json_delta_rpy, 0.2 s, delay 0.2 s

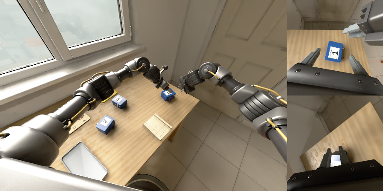R 740 -151 95, 54 10 -84, -68 -54 -50, 24. L 706 -41 115, 40 -50 -77, -78 -62 0, 92. Base. Camera 130 15 603, 69 13 -72, 18 -98 0

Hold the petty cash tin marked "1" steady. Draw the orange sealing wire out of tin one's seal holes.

{"right": {"position": {"x": -5.6, "y": 1.7, "z": -22.6}, "rotation": {"roll": 2.7, "pitch": 2.6, "yaw": 1.6}}, "left": {"position": {"x": -0.9, "y": -1.1, "z": -22.9}, "rotation": {"roll": 0.0, "pitch": 0.0, "yaw": 0.5}}}
